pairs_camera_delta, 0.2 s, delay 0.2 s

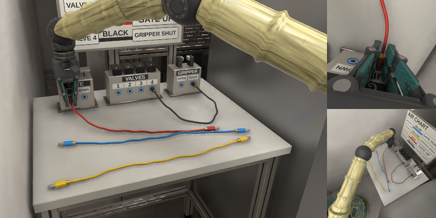R -320 -34 1039, -3 89 45, -94 14 -32, 12. Base. Camera 511, 3 -89 -45

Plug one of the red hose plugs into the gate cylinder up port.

position x=+0 y=+1 z=-1 grip=+17
